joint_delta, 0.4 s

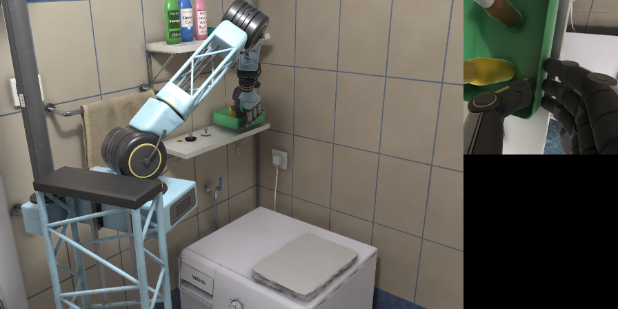R joints 30 49 45 86 -34 34 126, 922 41 529, 40 23 -89, -19 -93 -32, 1, tips 0 -13 175, 30 11 178, 0 11 178, -30 11 177. Torso joints 932. Camera -897 -713 1083, 86 39 -34, 40 -92 -3

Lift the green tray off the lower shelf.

R558480523520505516461499t500518491i500489496m500489496r500489496
